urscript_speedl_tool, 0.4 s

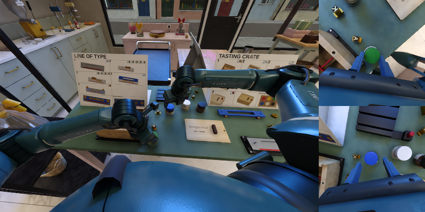R 65 392 395, -12 94 31, 93 0 37, 62. L -35 417 227, 28 94 18, 53 1 -85, 43. Base. Head -19 46. Camera 477, 0 72 70, 100 0 0

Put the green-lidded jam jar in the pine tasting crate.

speedl(in_tool([0.000, 0.000, 0.000, 0.00, 0.00, 0.00]), a=5) # right
rq_move(112) # right
speedl(in_tool([0.041, -0.010, -0.116, 0.01, 0.00, -0.01]), a=5) # left
rq_move(179) # left
set_base([0.000, 0.000, 0.000])
set_head([0.00, 0.00])
